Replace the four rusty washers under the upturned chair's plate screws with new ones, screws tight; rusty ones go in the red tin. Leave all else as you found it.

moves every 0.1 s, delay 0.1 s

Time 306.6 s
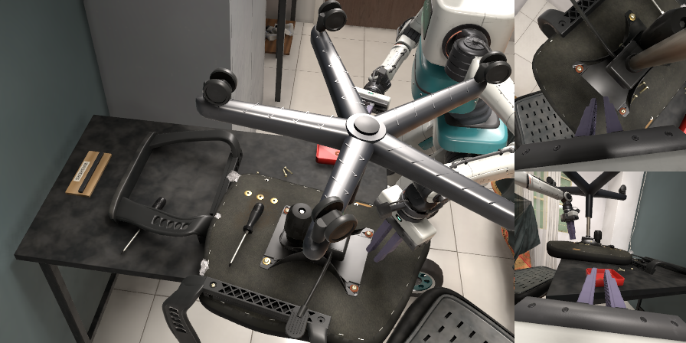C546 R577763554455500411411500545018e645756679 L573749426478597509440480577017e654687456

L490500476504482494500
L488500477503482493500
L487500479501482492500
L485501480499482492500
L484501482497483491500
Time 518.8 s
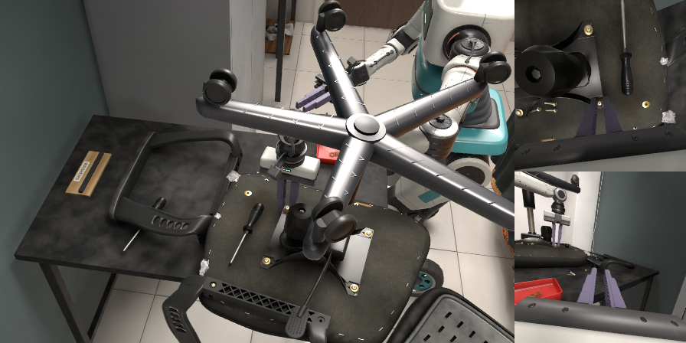C546 R538754566426500432432500574018e636757669 L525752465501600499405501532015e599687462

R499500502 L510499490
R500500501 L507499481
L502500480
L495500493
R501499498 L491501510e486497507
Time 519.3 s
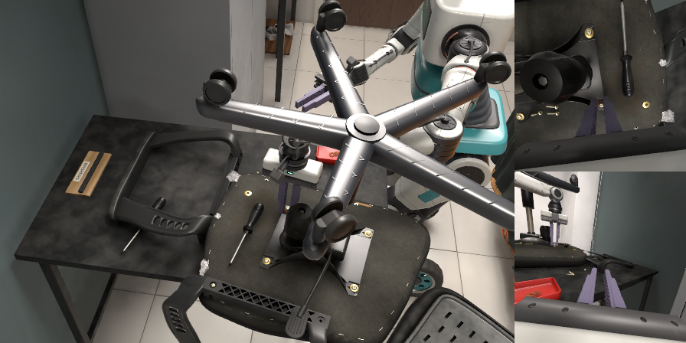C546 R538754567426500432432500574018e636757670 L525752461499600501406499533014e601687461

Re498499500 L493501520
R499501501 L498500520
R499501501 L505499506
R499499501 L510499490
L507500481
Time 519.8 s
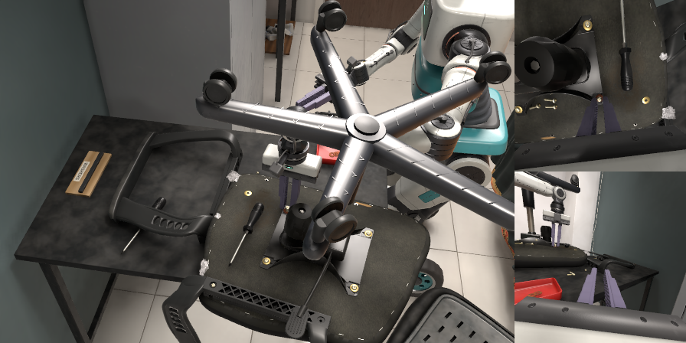C546 R538754567426500432432500574018e636757670 L526752465500600500406500533014e601687461

R500500500 L502501480
L495501493
R501500499 L491501510e485498507
L493500519e490498504
L498499520e498498500
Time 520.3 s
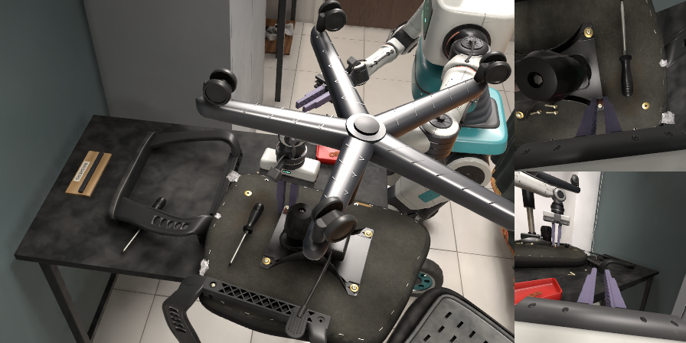C546 R538754567426500432432500574018e636756670 L525752464501600499405501532015e599686462

L505499506
R499500502 L510499490
L507500480
R500499499 L502501480
L495501494
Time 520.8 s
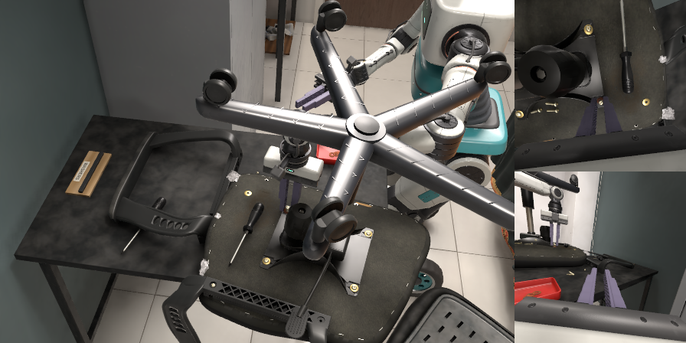C546 R537754568426500433433500574018e636757670 L525752463498600501406498534015e602686461

L491501510
L493501519
L497500520
L500499510
R499501501 L501500498
